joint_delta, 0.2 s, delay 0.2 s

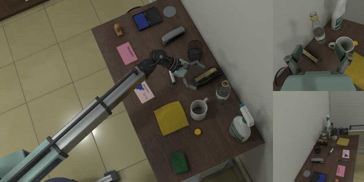R joints -19 91 243 200 -56 -66 -94, 1048 167 186, 64 -58 -51, -73 -66 -18, 96. Torso joints 547. Camera 695 -392 1668, 4 39 -92, 91 -39 -13

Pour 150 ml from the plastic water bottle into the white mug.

R502480501502447519421500
